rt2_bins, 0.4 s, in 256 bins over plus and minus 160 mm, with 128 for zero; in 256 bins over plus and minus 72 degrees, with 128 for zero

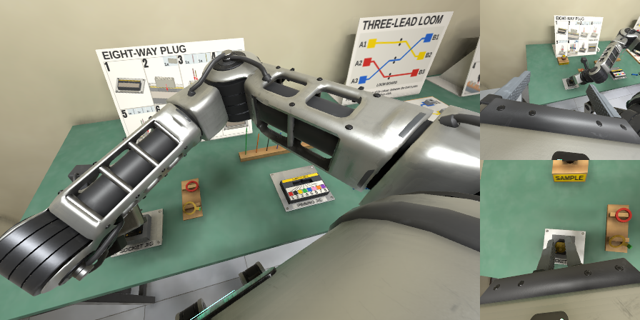R 350 112 76, 54 2 -84, 3 -100 0, 20. L 207 334 387, 72 -47 -51, -58 -81 -8, 110. Base. Head -29 50. Camera 107 -37 444, 56 -31 -77, -48 -88 0

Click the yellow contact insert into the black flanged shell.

0 128 129 121 128 128 128 254 128 128 128 128 128 128 0 128 128 128 128 128
